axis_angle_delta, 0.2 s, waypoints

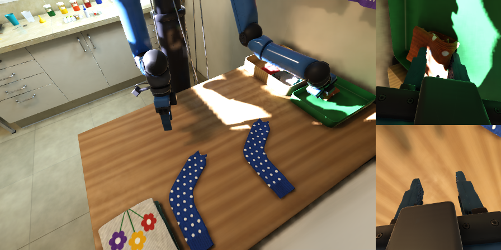R 438 -249 101, 22 -8 -97, 90 -35 24, 54. L 564 443 36, -3 69 -72, 3 -72 -70, 36. Base. Camera 876 -327 601, -60 21 -77, 43 90 -8

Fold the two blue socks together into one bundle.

right position: 0.0 0.1 0.1
left position: 0.0 -0.1 0.1; rotation: 0.96 -0.27 0.02 0.1
base: 0.0 0.0 0.0
